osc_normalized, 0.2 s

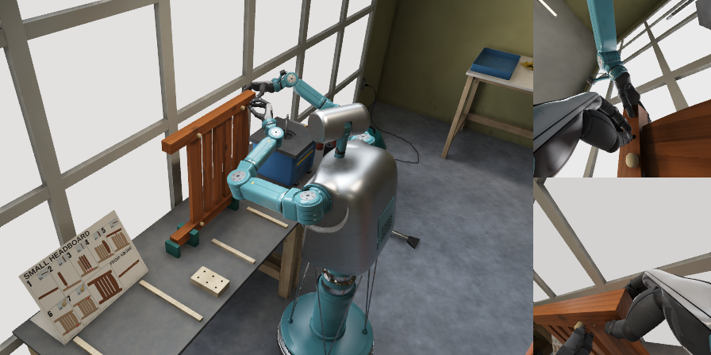R 642 -216 542, 0 94 -34, 100 0 0, 38, tips 16 18 124, 22 72 126, 5 72 126. L 592 -164 539, 100 -4 1, 4 87 -50, 0, tips 16 -41 123, 21 -52 124, 4 -54 124. Base. Camera -380 1364 1474, 40 -70 -59, -85 -53 6

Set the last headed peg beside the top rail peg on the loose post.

[0.000, 0.000, 0.000, 0.000, 0.000, 0.000, 0.51, 0.000, 0.000, 0.000, 0.000, 0.000, 0.000, 0.000, 0.000, 0.000, 0.009, 0.004, 0.001, 0.000, 0.000, 0.000, 0.90, 0.000, 0.000, 0.000, 0.000, 0.000, 0.000, 0.000, 0.000, 0.000, 0.000, 0.000, 0.000]
